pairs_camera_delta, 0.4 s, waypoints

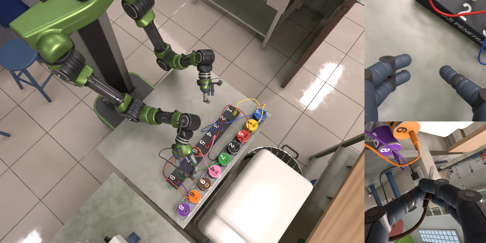R 33 234 1157, 30 95 9, 93 -28 -22, 0, tips 0 -8 144, 12 1 144, -12 14 147. L 145 -130 1401, 25 55 80, -27 83 -48, 36, tips 0 27 145, 12 -26 147, -12 -26 147. Base. Camera 1369, 1 -33 -94

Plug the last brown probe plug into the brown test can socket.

R: position x=+58 y=+28 z=+16 rotation rx=+12.4 ry=-36.5 rz=-8.5 grip=+1 thumb thumb_x=+0 thumb_y=+19 thumb_z=-10 index index_x=+0 index_y=-8 index_z=-5 middle middle_x=+0 middle_y=-20 middle_z=-8 | L: position x=+0 y=+0 z=+0 rotation rx=+0.1 ry=+0.0 rz=+0.0 grip=+1 index index_x=+0 index_y=+0 index_z=+0 middle middle_x=+0 middle_y=+0 middle_z=+0 | base forward=+0 left=+0 turn_left=+0.0
